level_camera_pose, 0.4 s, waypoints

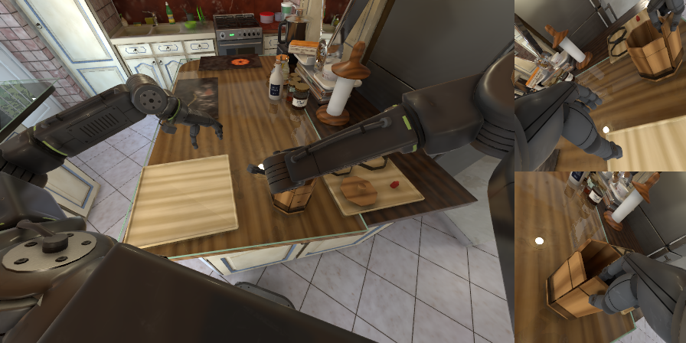R 93 445 292, 0 100 0, 55 0 84, 3, tips 13 30 104, 20 45 106, 6 45 106, -8 35 47, -18 35 43. L -154 374 411, 0 100 0, -83 0 -56, 68, tips 12 1 104, 17 -80 105, 4 -80 105, -11 -80 102, -23 -81 89. Base. Head 18 52. Camera 610, 0 79 61, 100 0 0
R523611323500600500555500584003t500500500i500500500m500500500r500500500l500500500 L461593353500600500417500444068t500500500i500500500m500500500r500500500l500500500 B500500500 E500500

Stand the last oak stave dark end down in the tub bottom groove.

R525614326501600499554500584000t502512496i499494498m499492496r500501499 Lt500501500
